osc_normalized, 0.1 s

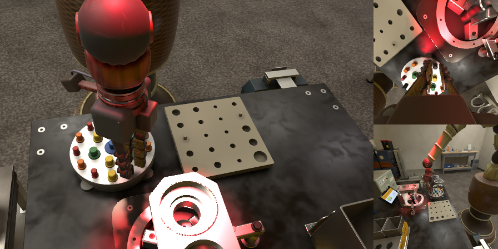R 620 170 66, 0 0 -100, 98 -22 0, 19. Base. Camera 920 265 547, -65 0 -76, -10 99 8

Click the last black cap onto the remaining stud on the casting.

[-0.022, -0.001, 0.085, 0.000, 0.000, 0.000, 0.31, 0.000, 0.000, 0.000]
